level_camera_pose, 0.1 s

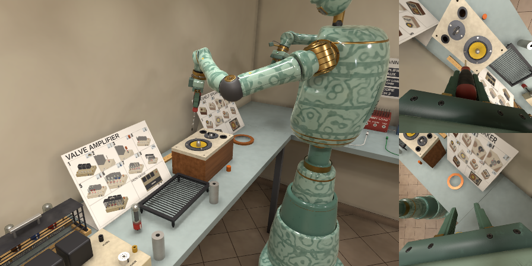R 447 341 1750, -41 90 -18, -39 1 92, 40. L -15 395 1262, -14 99 9, -5 8 -100, 29. Base. Camera 735, 0 40 92, 100 0 0
R612585687459590482461501592040 L496599565486599509495508400029 B500500500

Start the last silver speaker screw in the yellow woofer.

R612585687459589482461501592040 L496601570495600503531504405000
